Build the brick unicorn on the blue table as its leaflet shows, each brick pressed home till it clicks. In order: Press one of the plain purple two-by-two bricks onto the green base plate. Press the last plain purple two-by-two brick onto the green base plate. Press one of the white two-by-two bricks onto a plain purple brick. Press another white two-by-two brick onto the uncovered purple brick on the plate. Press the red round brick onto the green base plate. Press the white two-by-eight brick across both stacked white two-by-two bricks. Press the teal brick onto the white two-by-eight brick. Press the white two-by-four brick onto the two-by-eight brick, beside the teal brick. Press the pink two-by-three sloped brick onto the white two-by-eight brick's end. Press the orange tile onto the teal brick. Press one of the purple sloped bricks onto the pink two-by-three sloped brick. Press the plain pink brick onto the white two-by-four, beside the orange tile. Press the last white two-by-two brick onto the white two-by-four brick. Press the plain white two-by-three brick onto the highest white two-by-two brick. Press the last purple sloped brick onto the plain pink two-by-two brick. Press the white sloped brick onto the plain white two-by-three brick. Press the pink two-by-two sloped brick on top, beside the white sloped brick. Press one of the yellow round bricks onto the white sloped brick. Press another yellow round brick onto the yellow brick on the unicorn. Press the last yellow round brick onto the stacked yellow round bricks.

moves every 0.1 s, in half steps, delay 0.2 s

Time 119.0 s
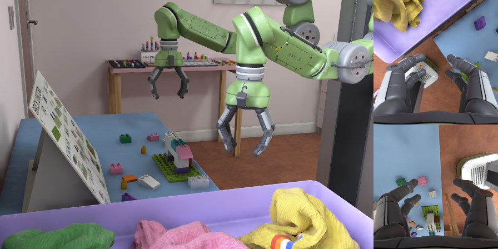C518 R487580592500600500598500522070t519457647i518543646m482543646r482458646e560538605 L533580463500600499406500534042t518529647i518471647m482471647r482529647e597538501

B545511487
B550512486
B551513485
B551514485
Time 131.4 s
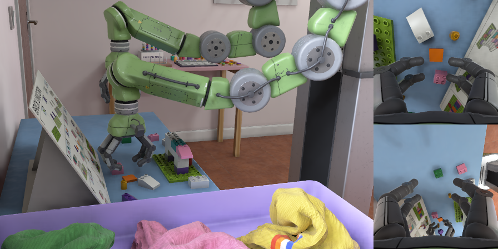C518 R450581574501600500599500512070t519457647i518543646m482543646r482458646e524539581 L463610503500600500413500451042t518529631i518471631m482471631r482529631e540555496

L502534499i500505500m500505500r500495500
L500530500t500497500i500505500m500505500r500495500
L503522501i500505500m500505500r500495500
L503514501t500498500i500505500m500505500r500495500
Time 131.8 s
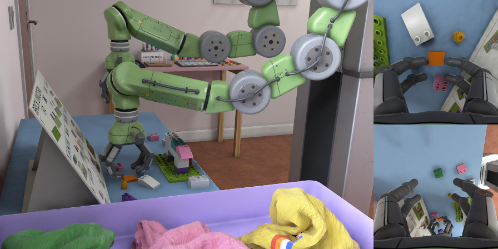C518 R450581574500600500599500512070t519457647i518543646m482543646r482458646e524539581 L463616503500600500413500450032t518525631i518476631m482476631r482524630e540556496

Lt500497500i500505500m500505500r500495500
Lt500502500i500499500m500505500r500495500
Lm500505500r500495500
Lm500505500r500495500
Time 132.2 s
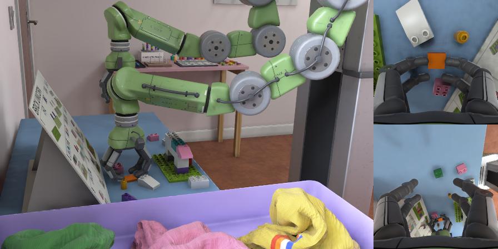C518 R450581574500600500599500512070t519457647i518543646m482543646r482458646e524539581 L463619503500600500413500450027t518523631i518480631m482482631r482518631e540557496

Lm500505500r500495500
Lm500505500r500495500
Lm500505500r500495500
Lm500505500r500495500
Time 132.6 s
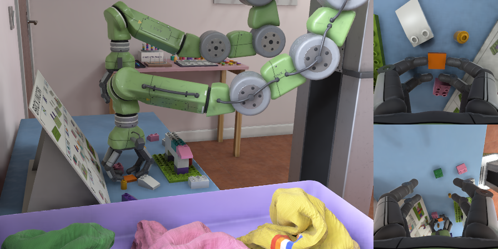C518 R450581574501600500599500512070t519457647i518543646m482543646r482458646e524539581 L463619503500600500413500450030t518525630i518479630m482488630r482512630e540557496

Lm500505500r500495500
Lm500505500r500495500
Lt500494499i500503499m500502498r500498498
Lt500491498i500507498m500504497r500496497
